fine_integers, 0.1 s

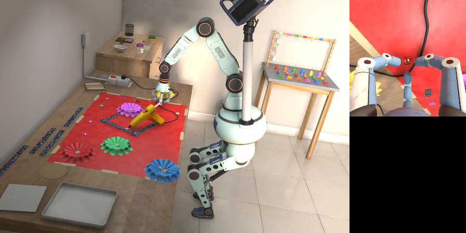R 403 -28 766, 1 0 -100, 85 53 1, 34, tips 0 -25 133, 22 13 133, -22 12 133. Base. Camera 225 2013 1722, 3 -89 -45, -99 -10 13
40345,-2845,76567,15195,27454,95,3402,0,-2479,13283,2202,1264,13270,-2167,1215,13313,0,0,0

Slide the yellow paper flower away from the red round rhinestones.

40345,-2845,76967,15194,27455,96,3355,0,-2411,13280,2250,1273,13337,-2193,1263,13342,-1,-16,0
